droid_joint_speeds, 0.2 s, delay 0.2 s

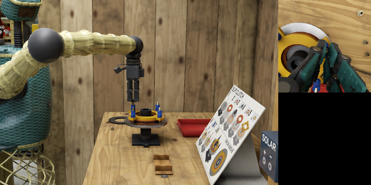R joints 123 43 72 113 -66 -86 -118, 643 -127 186, 0 0 -100, -6 100 0, 8. Torso joints 498. Base. Camera 881 -1688 512, -13 97 -19, 99 14 1

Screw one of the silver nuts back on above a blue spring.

[0.00, 0.00, 0.00, 0.00, 0.00, 0.00, 0.00, 1.00, 0.000, 0.000, 0.000, 0.00]
